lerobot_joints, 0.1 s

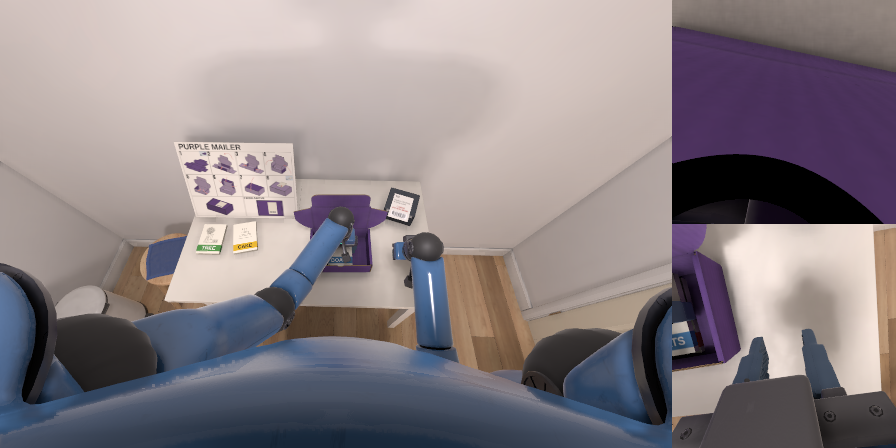R joints -2 -11 117 0 -86 0, 439 -204 931, 34 1 -94, 3 -100 0, 36. L joints -28 18 66 -1 -83 30, 495 -2 832, 3 0 -100, 4 -100 0, 88. Torso joints 789. Base. Camera 98 2 1699, 50 1 -86, 3 -100 0
{"right_j1.pos": -1.9, "right_j2.pos": -11.2, "right_j3.pos": 116.9, "right_j4.pos": -0.1, "right_j5.pos": -85.6, "right_j6.pos": 0.4, "right_grip.pos": 39, "left_j1.pos": -28.2, "left_j2.pos": 18.5, "left_j3.pos": 66.3, "left_j4.pos": -1.0, "left_j5.pos": -83.2, "left_j6.pos": 30.4, "left_grip.pos": 93, "t1.pos": 789.5, "forward.pos": 0.0, "left.pos": 0.0, "turn_left.pos": 0.0}

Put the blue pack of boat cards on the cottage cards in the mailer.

{"right_j1.pos": -1.9, "right_j2.pos": -11.2, "right_j3.pos": 116.9, "right_j4.pos": -0.1, "right_j5.pos": -85.5, "right_j6.pos": 0.4, "right_grip.pos": 39, "left_j1.pos": -28.3, "left_j2.pos": 18.5, "left_j3.pos": 65.5, "left_j4.pos": -1.2, "left_j5.pos": -82.3, "left_j6.pos": 30.5, "left_grip.pos": 100, "t1.pos": 789.5, "forward.pos": -0.1, "left.pos": 0.1, "turn_left.pos": 0.0}
